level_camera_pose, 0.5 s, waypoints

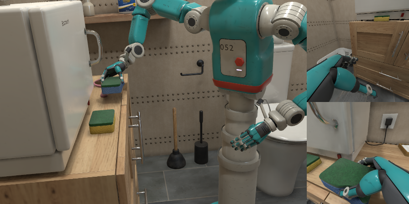R -163 291 964, 1 61 -79, -100 0 -1, 52, tips 11 -5 82, 14 57 83, 3 57 83, -9 54 81, -19 54 72. L 233 436 780, -63 62 46, 61 3 79, 63, tips 10 8 81, 14 -69 82, 3 -70 83, -8 -70 80, -19 -69 68. Camera 1154, -2 36 93, 100 6 0
R459573491501561421400500499052t500500500i500500500m500500500r500500500l500500500 L558609445437562546561503579063t500500500i500500500m500500500r500500500l500500500

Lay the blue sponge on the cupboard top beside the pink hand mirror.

R443576511483559421403501522037t499506501i500498500m500499500r501497500l500499500
